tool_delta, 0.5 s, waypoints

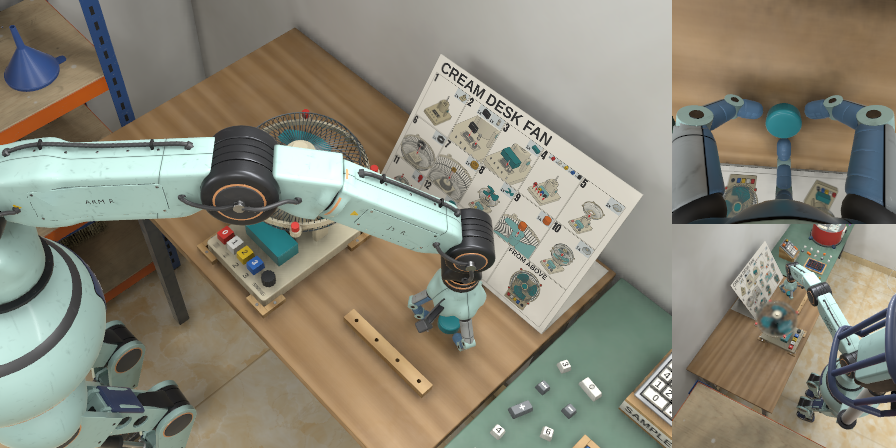R 197 1163 618, 1 100 0, -32 0 95, 51, tips 0 -34 135, 29 17 135, -29 17 135. Base. Camera 1168, 0 81 58, 100 0 0

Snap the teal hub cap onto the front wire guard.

R500500501500500500489t500506498i496498498m505497498 B500500500
